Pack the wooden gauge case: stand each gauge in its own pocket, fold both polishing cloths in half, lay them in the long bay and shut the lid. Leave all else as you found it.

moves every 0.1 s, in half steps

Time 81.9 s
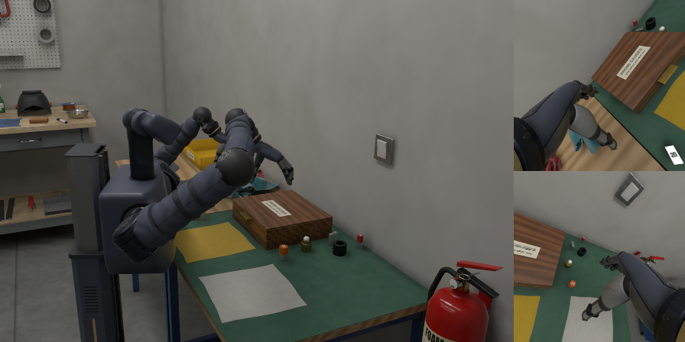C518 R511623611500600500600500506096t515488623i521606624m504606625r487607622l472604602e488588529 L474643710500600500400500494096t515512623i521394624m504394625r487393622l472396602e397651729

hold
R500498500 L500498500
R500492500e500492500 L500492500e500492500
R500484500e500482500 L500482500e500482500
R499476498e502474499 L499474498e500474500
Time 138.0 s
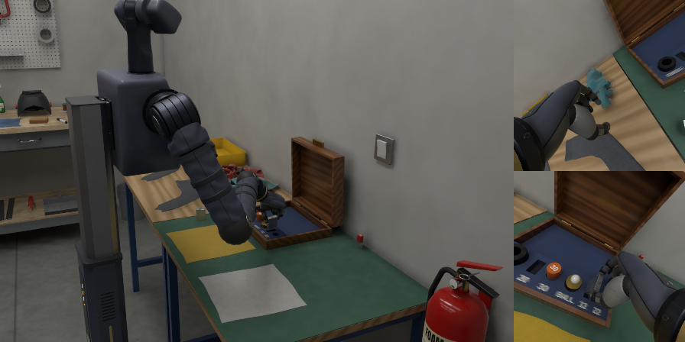C518 R515673649500597524591490541017t515525624i515569625m507545563r490542556l478542551e487635546 L448648731500600500412500452026t515481624i515425625m506456574r490460566l479461560e347603705

R499506498504500502500e503496495
R500512497505500503500
R499510493
R496506490
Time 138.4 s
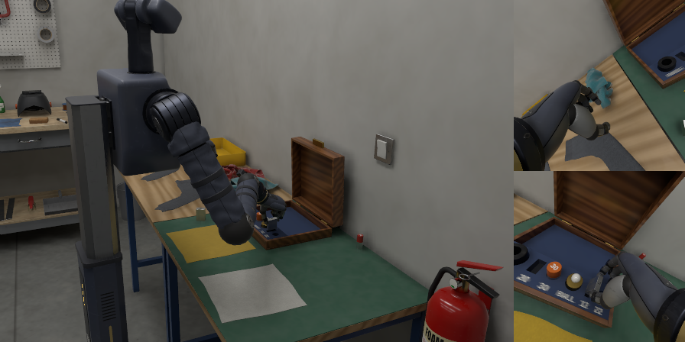C518 R515675649499596526591490541017t515525624i515569625m507545563r490542556l478542551e487635545 L448648731500600500412500452026t515481624i515425625m506456574r490460566l479461560e347603705

R495504488
R495504488498500501500
R497504500489500499500
R498508513476500500500
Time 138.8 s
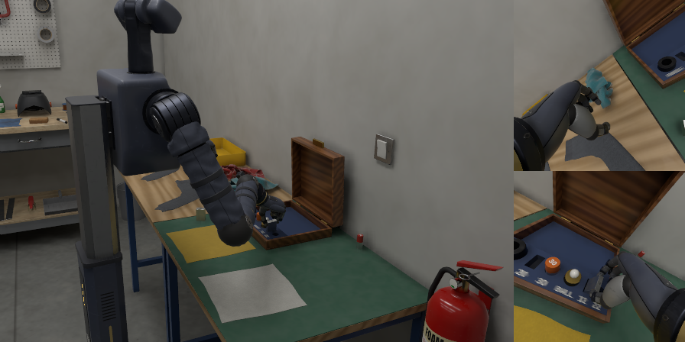C518 R515676647499597523591491541017t515525624i515569625m507545563r490542556l478542551e487635544 L448648731500600500412500452026t515481624i515425625m506456574r490460566l479461560e347603705

R498512523467500499500
R500514524466500501500
R500514516479500500500
R500512503492500499500
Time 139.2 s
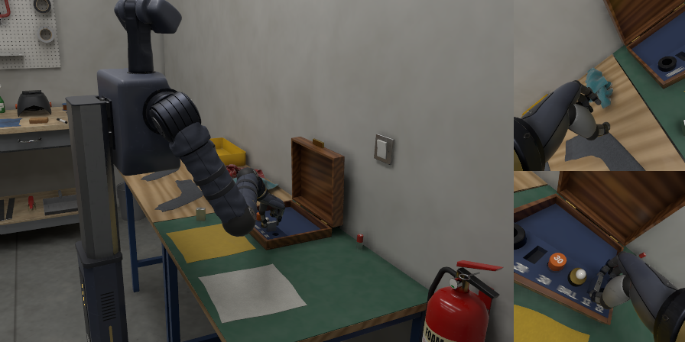C518 R515679651499600503591500542017t515525624i515569625m507545563r490542556l478542551e489634557 L448648731500600500412500452026t515481624i515425625m506456574r490460566l479461560e347603705

R500508497
hold
hold
hold
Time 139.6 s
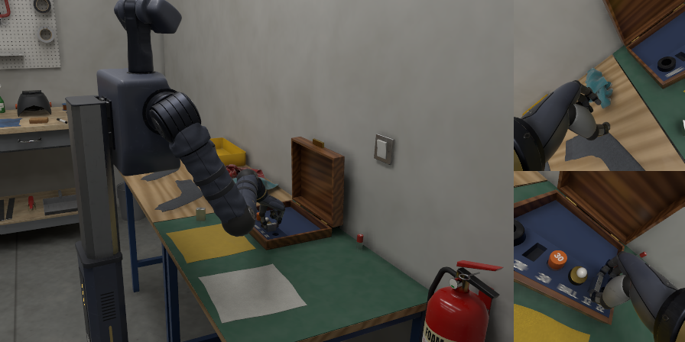C518 R515681650499600502591500542017t515525624i515569625m507545563r490542556l478542551e488634558 L448648730500600500412500452026t515481624i515425625m506456574r490460566l479461560e347603705

hold
hold
R499500498t500510498i501490498r500501500
Rt499500500i500499500r500500499
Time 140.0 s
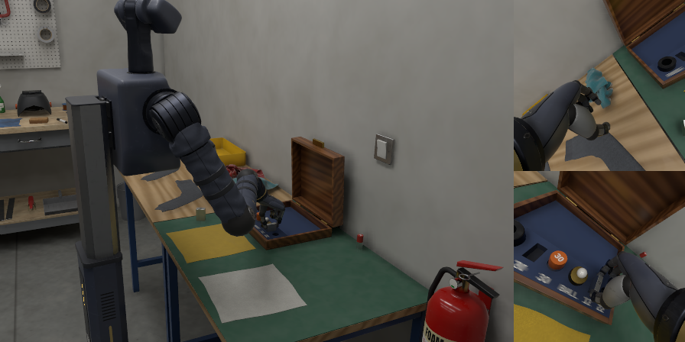C518 R515681650499600502591500542017t515525624i515569625m507545563r490542556l478542551e488634558 L448648731500600500412500452026t515481624i515425625m506456574r490460566l479461560e347603705

Rt500498500i500501500r500499500
Rt500498500i500503500r500499500
Rt500497500i500503500
Rt500495500i500504500m500499503r500499502l500499501
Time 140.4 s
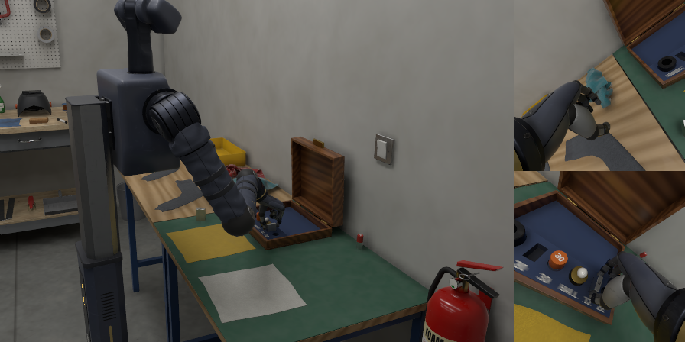C518 R515681651499600502591500542022t514522624i515572625m507545563r490541556l478542551e488634558 L448648731500600500412500452026t515481624i515425625m506456574r490460566l479461560e347603705

Rm500499506r500499506l501497503
Rm500498507r500499505l501498506
Rm499499507l501498505
Rr500501504l500500502
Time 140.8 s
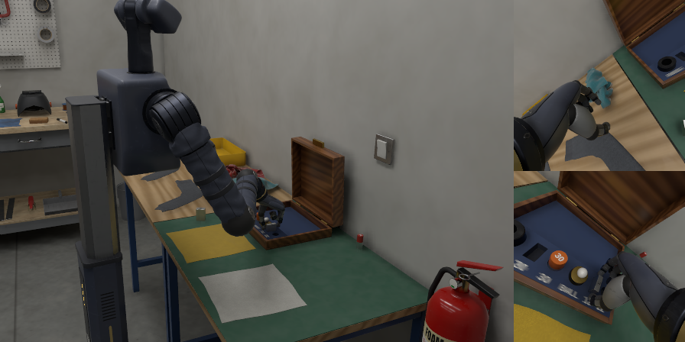C518 R515681651499600502591500542026t514518624i515575625m507543571r490540561l479539556e488634558 L448648731500600500412500452026t515481624i515425625m506456574r490460566l479461560e347603705

R502490499m500501503l500500502
R502476499r500501503
R506452498t500501500i500499500m500500501r500500503l501500503
R515426490502504499500t501507499i501494499r500500501l501500501e524486497
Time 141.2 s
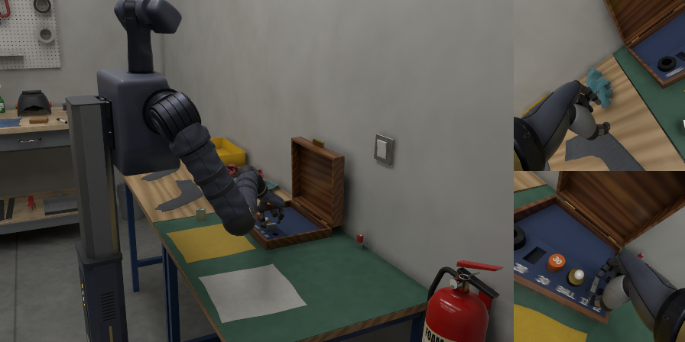C518 R515675650499600502591500542027t514518624i515575625m506544574r490541565l479539558e489634558 L448648731500600500412500452026t515481624i515425625m506456574r490460566l479461560e347603705

R537428476504514499500t500503500i500497500m500500501r500499501l500500501e528484486
R568460459510524499500t501504500i501496500
R589488447513530499500t501510498i501490498m500500498r500500498l500500498
R595498441514534498500t500501500i500498500m499500500r500501500l501500500
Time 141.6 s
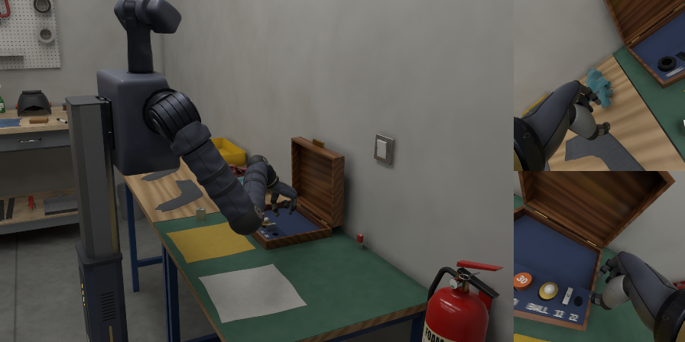C518 R528665643501600509596497527017t515524624i516569625m506543574r490540565l478539559e494631552 L448648731500600500412500452026t515481624i515425625m506456574r490460566l479461560e347603705

R595502441513536497500t500507499i500493499m500500498r500500499l501500499
R593502443513534497500t499495501i499505501m500500501r500500501l500500502e509492468
R592502447513534497500e512490474
R591502452514536495500r500500501
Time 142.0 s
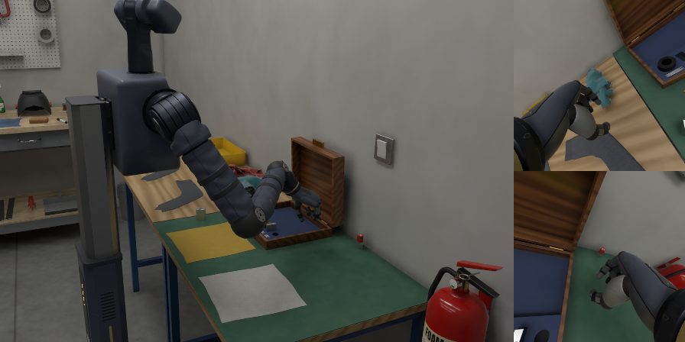C518 R546665632505598517600494505014t515526624i516567625m506543573r490540565l479539559e495630545 L448648731500600500412500452026t515481624i515425625m506456574r490460566l479461560e347603705

R588502463514536495500
R579502478514534498500
R571500494514534498500
R566502503513536497500
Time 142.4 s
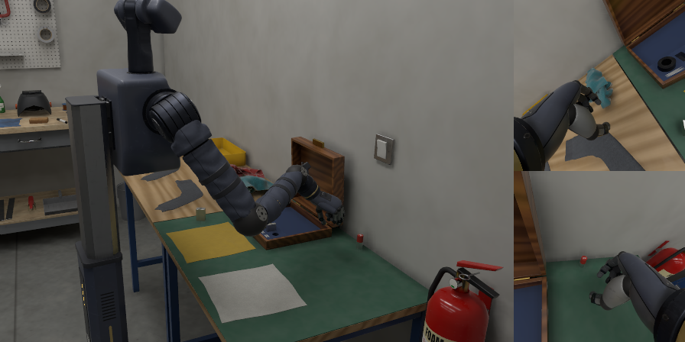C518 R565666626512596525597493478019t515523624i515571625m506543574r490540566l478539560e497629549 L448648730500600500412500452026t515481624i515425625m506456574r490460566l479461560e347603705

R563502511514536495500
R560500517514536495500e516486558
R558500521513536497500
R558500524513534497500
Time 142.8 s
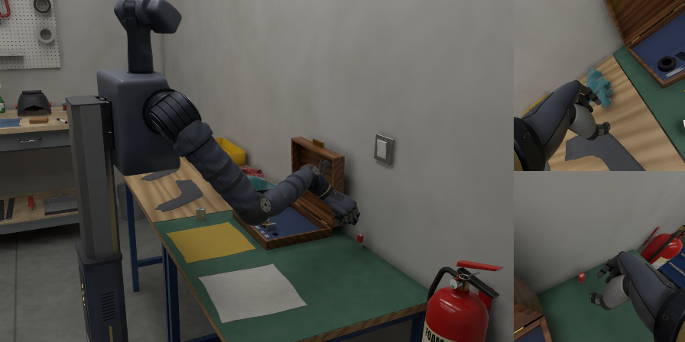C518 R580666629523592531586495449019t515523624i515571625m506543574r490540566l478539560e500627562 L448648731500600500412500452026t515481624i515425625m506456574r490460566l479461560e347603705

R556504525513534497500
R556510525513534497500
R541518520510526496500
R519528510506514498500
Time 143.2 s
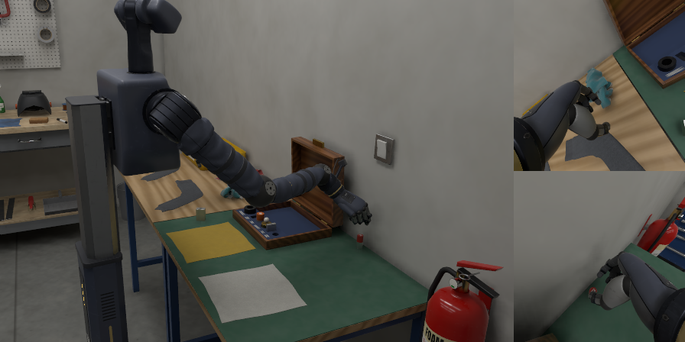C518 R592668635532589533572499431019t515522624i515571625m506543574r490540566l478539560e503619577 L448648731500600500412500452026t515481624i515425625m506456574r490460566l479461560e347603705

R506528500
R500514497
hold
hold
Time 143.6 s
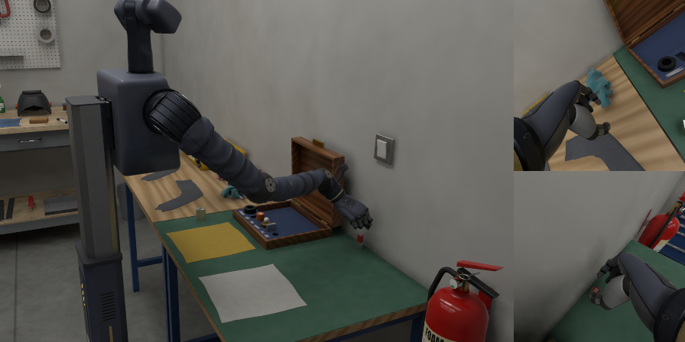C518 R593672635533588533571500429019t515522624i515571625m506543574r490540566l478539560e503619579 L448648730500600500412500452026t515481624i515425625m506456574r490460566l479461560e347603705

hold
R500514500
R500528497
R500538497
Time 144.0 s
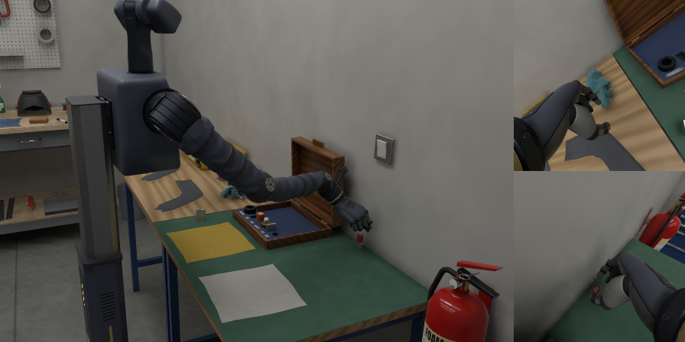C518 R592674635533588533571500429019t515522624i515571625m506543574r490540566l478539560e503618580 L448648731500600500412500452026t515481624i515425625m506456574r490460566l479461560e347603705

R499540498
R499538498
R499530498
R500516500
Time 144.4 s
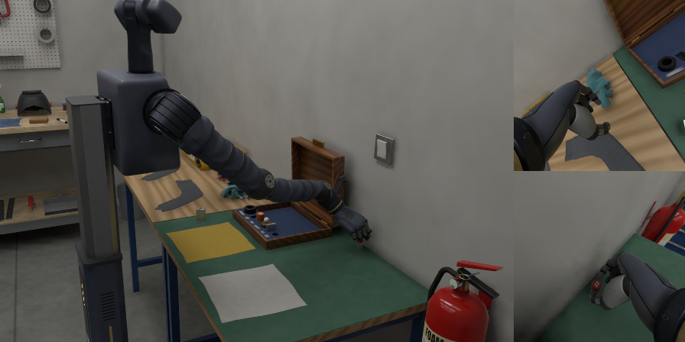C518 R592682634533588533571500429019t515522624i515571625m506543574r490540566l478539560e502617583 L448648731500600500412500452026t515481624i515425625m506456574r490460566l479461560e347603705

R500506500
hold
Rt501504500i500497500
Rt500512500i500490500
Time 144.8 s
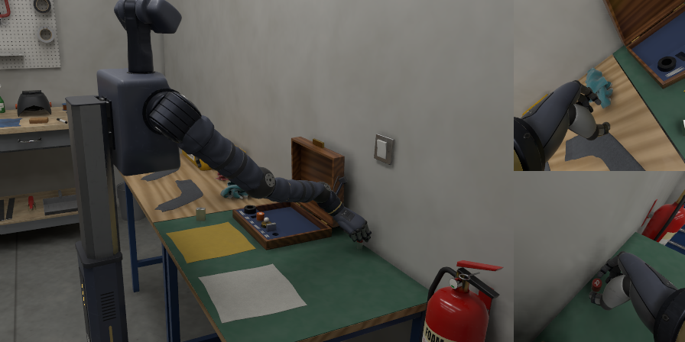C518 R592684634533588533571500429019t515523624i515570625m506543574r490540566l478539560e502617584 L448648731500600500412500452026t515481624i515425625m506456574r490460566l479461560e347603705

Ri500489500
Rt500502500i500496500
Rt501503498i501497498m500500499r500500499l500500499
Rt502512496i502489496m500500497r500500497l501500497
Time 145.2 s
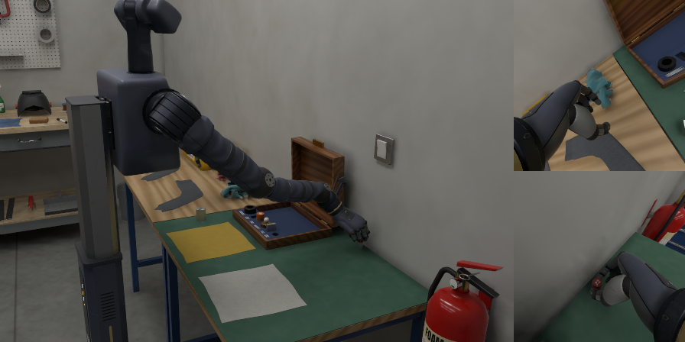C518 R592684635533588533571500429009t515529625i515564626m506543574r490540566l478539560e502617584 L448648731500600500412500452026t515481624i515425625m506456574r490460566l479461560e347603705

R502498499t502519493i503483493
R500484500t502518494m500500497r500500497l501500497
R500468500t502519494i503482494m500500497r500500497l501500498
R499442498m500500497l500500498
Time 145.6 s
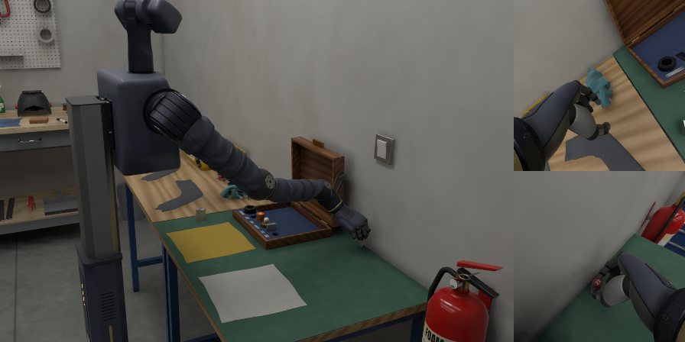C518 R593682634533588533571500429007t515531623i516562624m506544570r490540563l479539556e502618582 L448648731500600500412500452026t515481624i515425625m506456574r490460566l479461560e347603705

R494418500500498500500t501512497i501489497m500500497r500500497l500500498
R474408504498490501500t502514496i501486496m500500497l500500498e499522450
R447418506497478503500t502516495i501484494m500500497r500501497l500501498e493530440
R426438506496468501500t503518494i503482493m500500497l500501498e482536436
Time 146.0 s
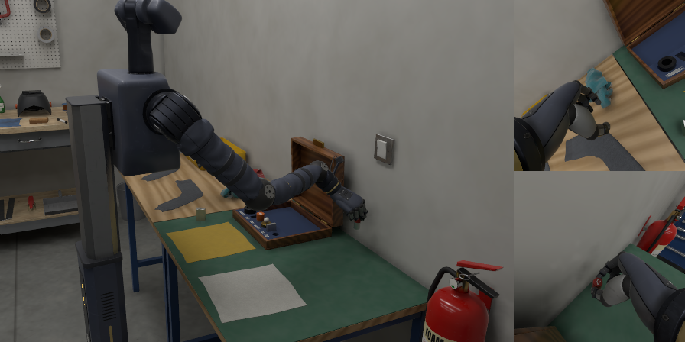C518 R587663635530589534576499435007t515531624i515563625m506544566r490540559l479540554e502623572 L448648731500600500412500452026t515481624i515425625m506456574r490460566l479461560e347603705

R413458510496464501500i503482493r500501498l500501498e475534437
R406472511496462501500t503520493i503481493m500501498
R407476512496460501500r499501499l500501499
R409484511496460501500
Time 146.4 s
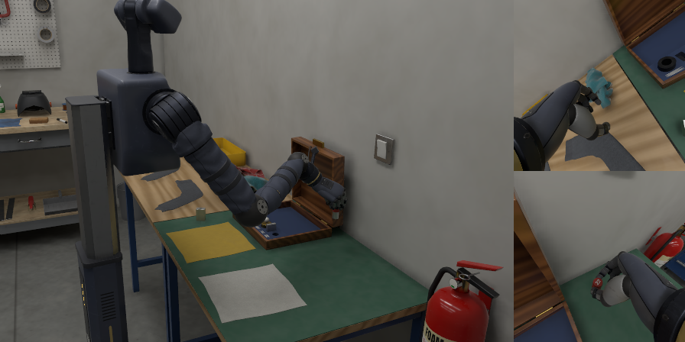C518 R567655637520590538591498458007t515531624i515562625m506544563r490541557l478541552e496629560 L448648731500600500412500452026t515481624i515425625m506456574r490460566l479461560e347603705

R409490511496460501500
R407498512495460504500r500501499e485512455
R407506512495460504500e486508457
R407514512496462501500e483508459
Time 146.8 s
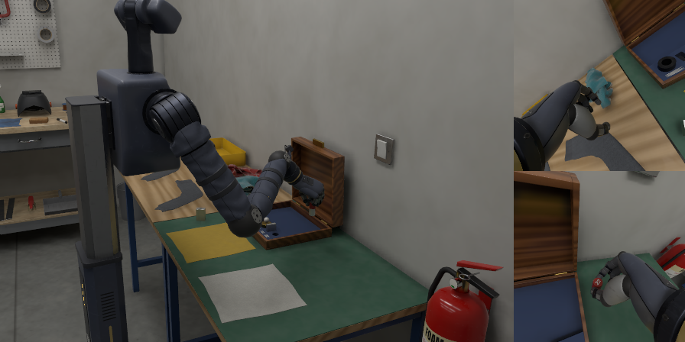C518 R547655639507592539599498486007t515531624i515562625m506545563r490542556l478542551e492632550 L448648731500600500412500452026t515481624i515425625m506456574r490460566l479461560e347603705

R407520512496462501500
R407524512497460503500
R410530512497462503500
R423548509496468501500
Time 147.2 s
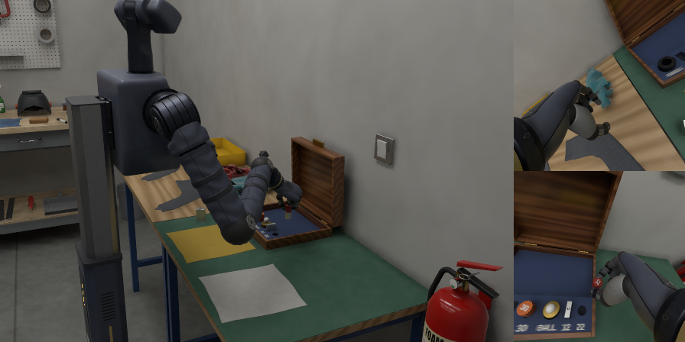C518 R527660642496593537599499514007t515531624i515562625m506545563r490542556l478542551e488634543 L448648731500600500412500452026t515481624i515425625m506456574r490460566l479461560e347603705

R441562506497476503500
R469558504498486501500
R490544501e493502492
R500522500
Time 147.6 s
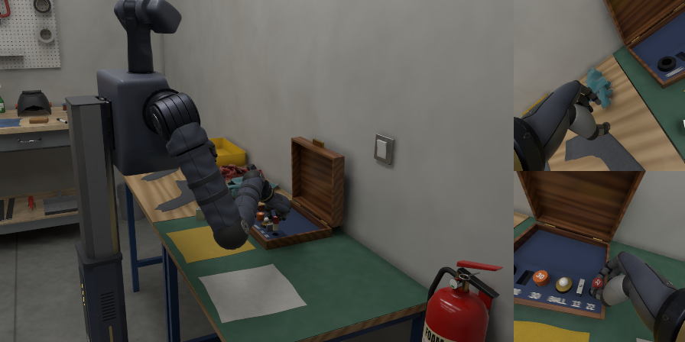C518 R518672643491594534597500526007t515531624i515562625m506545563r490542556l478542551e484636540 L448648731500600500412500452026t515481624i515425625m506456574r490460566l479461560e347603705

R502506499
hold
hold
R498506501497500500500
R500510503496500498500
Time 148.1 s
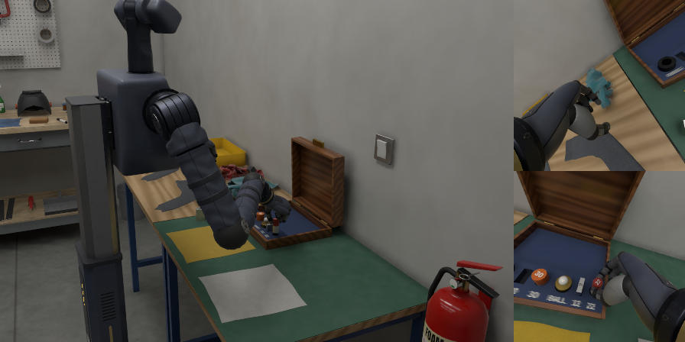C518 R518673643491594534597500526007t515531624i515562625m506545563r490542556l478542551e484636540 L448648731500600500412500452026t515481624i515425625m506456574r490460566l479461560e347603705

R498510504
R498506504499500498500
R498504504
R498504504
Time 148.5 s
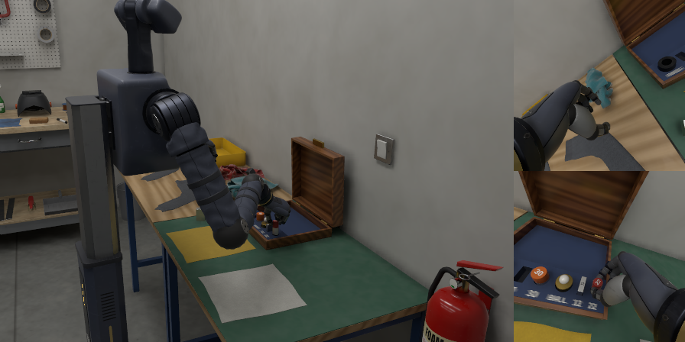C518 R518675644492594532597499526007t515531624i515562625m506545563r490542556l478542551e484636542 L448648731500600500412500452026t515481624i515425625m506456574r490460566l479461560e347603705

R499506498507500502500
R502508493514500504500
R504512489515500505500
R504514489514500504500
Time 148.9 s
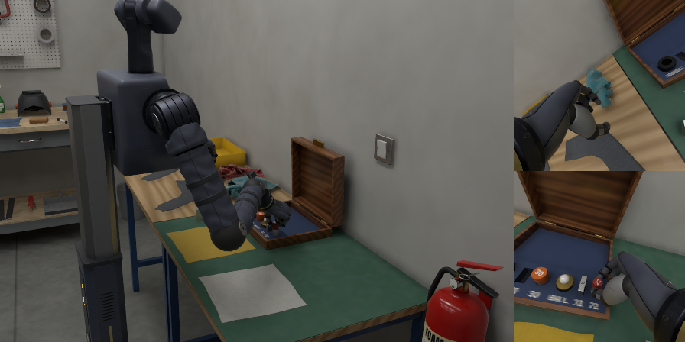C518 R518676643491592538597499526007t515531624i515562625m506545563r490542556l478542551e482636538 L448648731500600500412500452026t515481624i515425625m506456574r490460566l479461560e347603705

R501514492510500502500
R500514497
R500510500
hold
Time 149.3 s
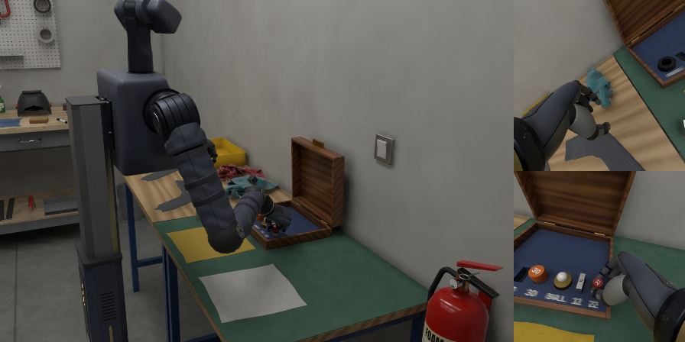C518 R519680642489590543597499526007t515531624i515562625m506545563r490542556l478542551e481636536 L448648731500600500412500452026t515481624i515425625m506456574r490460566l479461560e347603705

hold
hold
Rt501510497i501490497 L498506486500504500500t501503500i500498500
R500496500t501500500i500499500 L498514470500512500500
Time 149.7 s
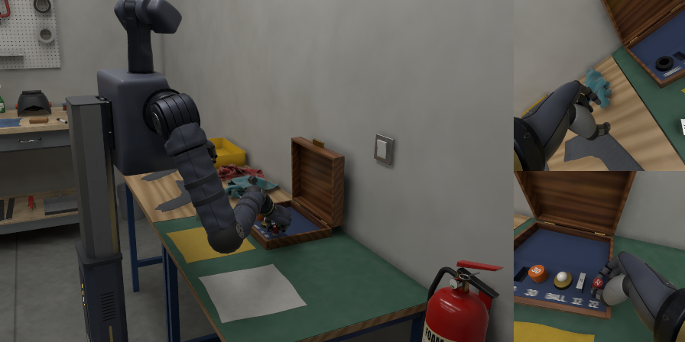C518 R519680642489590543597499526008t515531624i515563625m506545563r490542556l478542551e481636536 L448649729500600500411500454027t515482624i515424625m506456574r490460566l479461560e347603705

R500482500t500498500i500501500 L497524447500522500500t500503500
R500462497t500498500i500503500 L496532429500530500500
R502434487499498498500t500497500i500503500e525486486 L494538417500536500500
R509416471496498498500t500497500m500500502r500499501l500499501e536476474 L494540415500538500500
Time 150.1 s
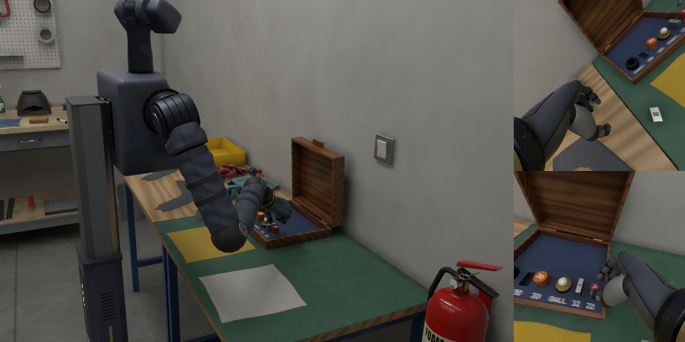C518 R519672641490590543596499526011t515528624i515565625m506545563r490542556l478542551e483635535 L447655716500600500404500473030t515484624i515423625m506456574r490460566l479461560e344603702

R518430442492496497500t500497500i500503500m500499505r500497503l500499504 L496540413500538500500
R527458413486492496500t500497500m500498505r500498506l500499503 L496540413499536498500
R530474397485492495500i500502500m500499507l501499506 L496542416499536498500
R531478393485492495500r500500503l501499504 L495546425500532500500
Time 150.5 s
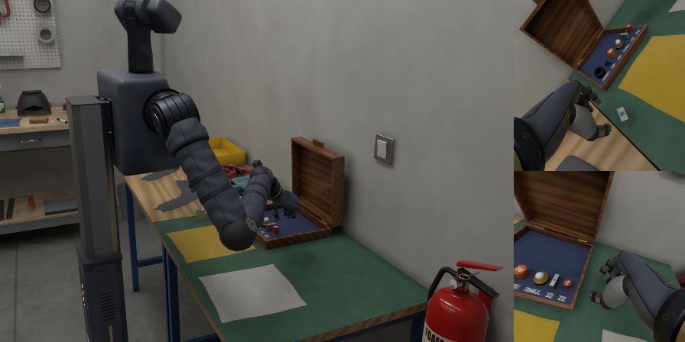C518 R525660622492594533595498531016t515525624i515569625m507543570r490540562l478540557e489627521 L446665695500600500400500503030t515484624i515423625m506456574r490460566l479461560e343603701

R530480394485490495500m500501504r500500502l501499504e522428409 L497544454500520500500
R533480397485490495500m500500502r500500502e522418412 L500538484
R533480397485492495500m500500502r500500502 L500522500
R531480396483492496500r500500502
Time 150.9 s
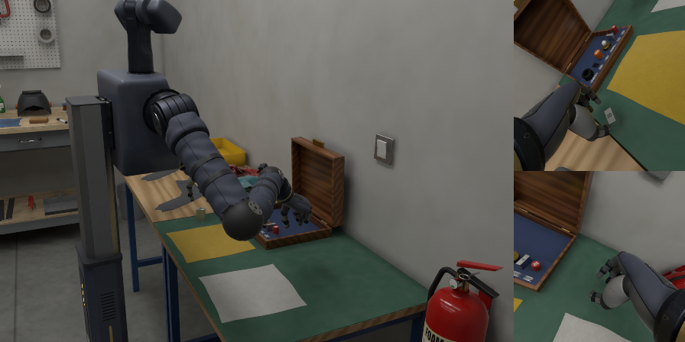C518 R532656599494597522593498537016t515524624i515569625m507543573r490540564l479539559e493610502 L446672692500600500400500509030t515484624i515423625m506456574r490460566l479461560e344606700

R530480394483492496500r500500502
R530480394485492495500
R530480397485492495500
R530480397485492495500
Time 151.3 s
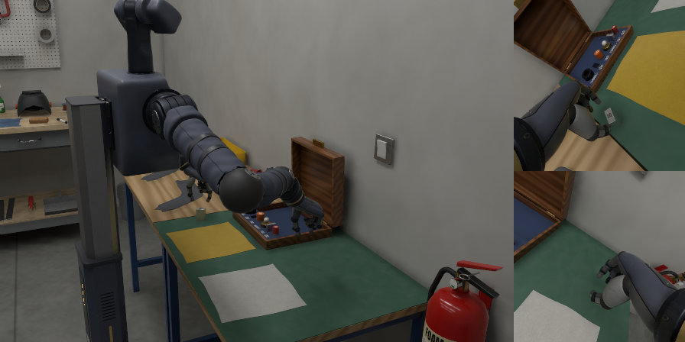C518 R538652576497599510590499543017t515524624i515569625m507543574r490540566l479539559e493587487 L446672691500600500400500509030t515484624i515423625m506456574r490460566l479461560e344606700

R531480399485492495500
R528482404485492495500
R522486425489494496500
R513490451493496498500
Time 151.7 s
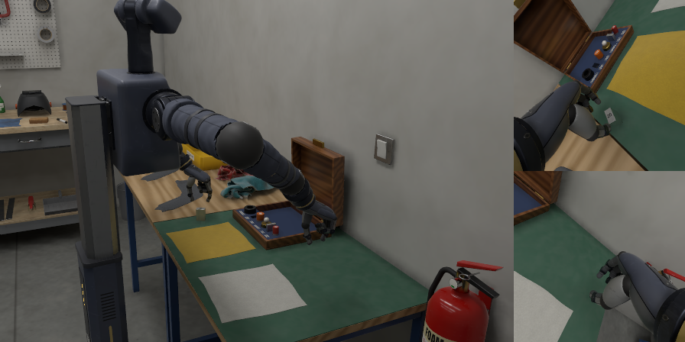C518 R543649558500600501588500548017t515524624i515569625m507543574r490540566l479539559e492561482 L446672691500600500400500509030t515484624i515423625m506456574r490460566l479461560e344606700

R507494478
hold
hold
hold
R500500500 L500512500
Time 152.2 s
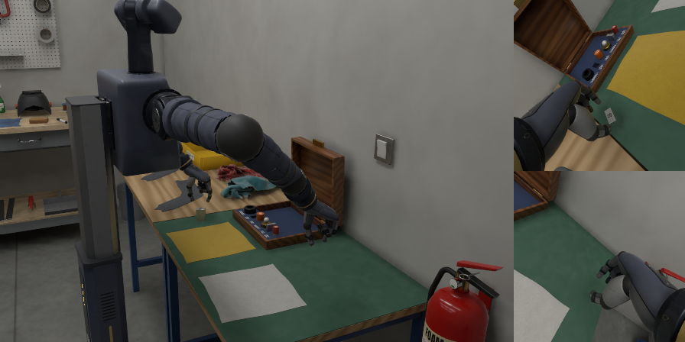C518 R544648555500600500588500548017t515524624i515569625m507543574r490540566l479539559e492557482 L446672692500600500400500509030t515484624i515423625m506456574r490460566l479461560e344606700

L500526500
L500538500
L499544498
L500540500
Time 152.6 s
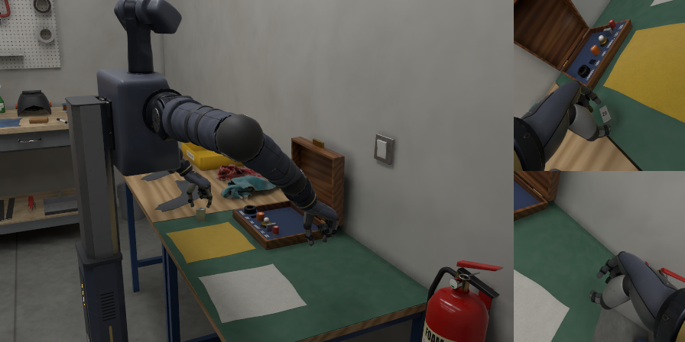C518 R544648555500600500588500548017t515524624i515569625m507543574r490540566l479539559e492557482 L446679691500600500400500509030t515484624i515423625m506456574r490460566l479461560e345609698

L500530500
L500516500
hold
L500500500
Lt500495500i500503500
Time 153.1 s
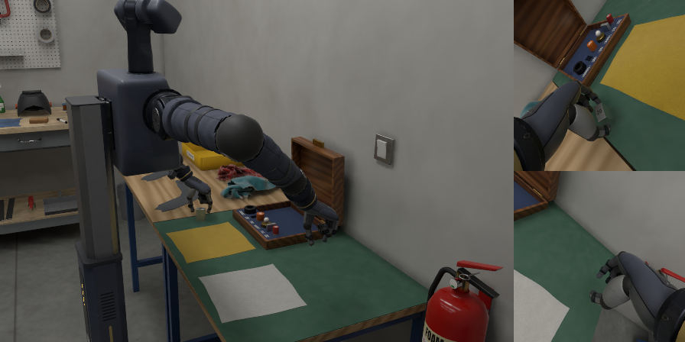C518 R544648555500600500588500548017t515524624i515569625m507543574r490540566l479539559e492557482 L446683692500600500400500509030t515484624i515423625m506456574r490460566l479461560e346611697

Lt500488500i500511500
Lt500488500i500511500
Lt500499500i500501500
Lt501494498i501506498m500500498r500500498l500500498
Lt501486496i502515496m500500497r500500497l501500497
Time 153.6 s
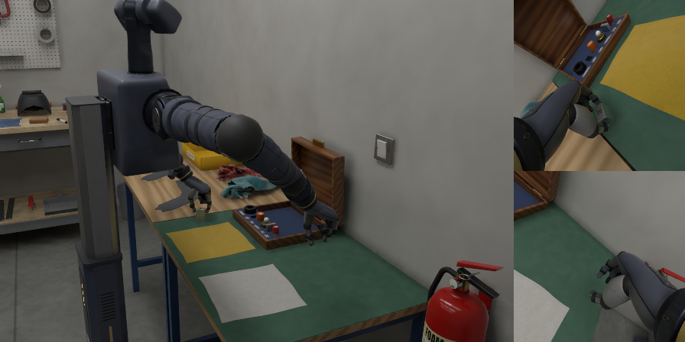C518 R544648555500600500588500548017t515524624i515569625m507543574r490540566l479539559e492557482 L446683691500600500400500509019t515477624i515429625m506456574r490460566l479461560e346611697

L500498500t502481495i503519495m500500497r500500497
L500488500m500500497r500500497l501499497
L500474500t501480495i502520495m500500497r500500497
L500448500m500500497r500500497l500500498
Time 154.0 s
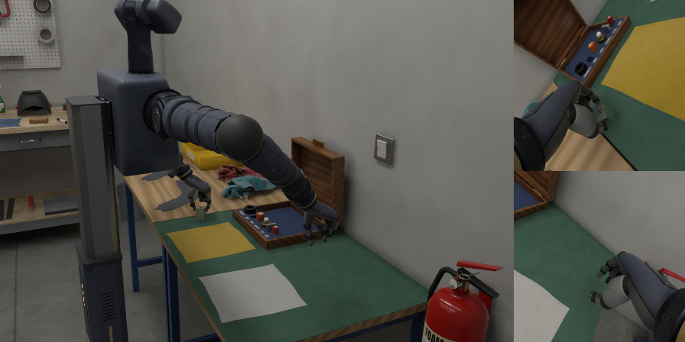C518 R544648556500600500588500548017t515524624i515569625m507543574r490540566l479539559e492557482 L446681692500600500400500509017t515475624i516431625m506456570r490460562l479460556e346610698

L502426499t502480495m500500497r500500497l500500498e491474514
L520418496502494499500m500500497l500500498e502496506
L543424492504488499500m500500497r500499497l500499498e526530496
L572450485506482498500
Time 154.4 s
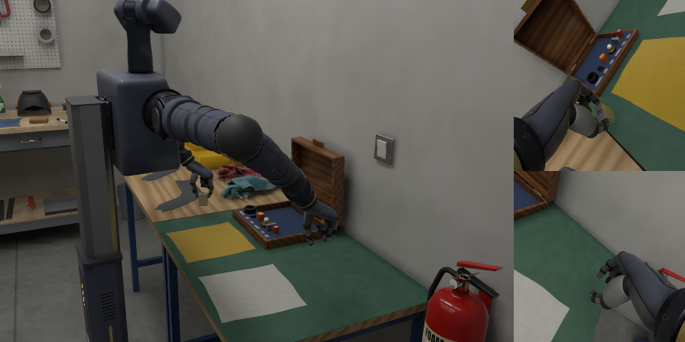C518 R544648555500600500588500548017t515524624i515569625m507543574r490540566l479539559e492557482 L450665691501600502400500504016t515475624i515431625m507456566r491460559l479460553e347610699

L592478481507476496500i503520494m500500497l500499498
R502502499 L602492477507472496500m500499498r499499498
L604494479507472496500
L602496477509472495500
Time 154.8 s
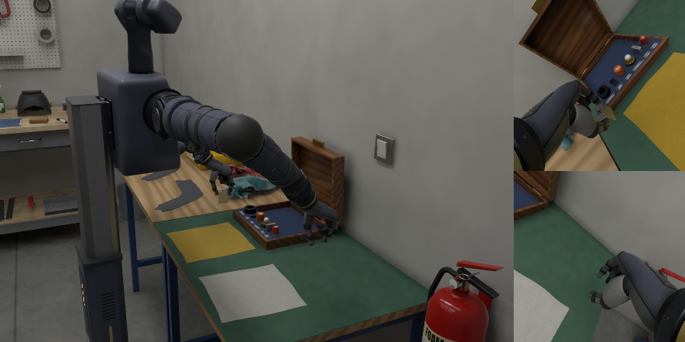C518 R545648555500600500588500548017t515524624i515569625m507543574r490540566l479539559e492557482 L471663687502600507401503485017t515475624i516431625m507456563r490459556l478459551e368631689

L601496479509472495500m500499499r500498499l500499499
L599496477509472495500
L598500478509474495500
L579522481507478496500
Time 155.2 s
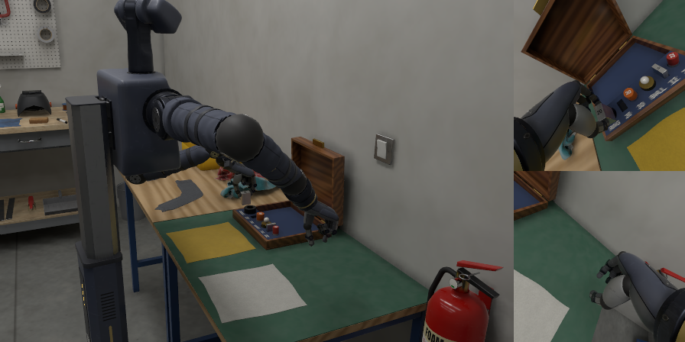C518 R544648555500600500588500548017t515524624i515569625m507543574r490540566l479539559e492557482 L493663683503599514407508465017t515475624i516431625m506455562r490457556l478458551e392641676

L555544487506484498500
L526548493503492497500
L507538499
L497522503
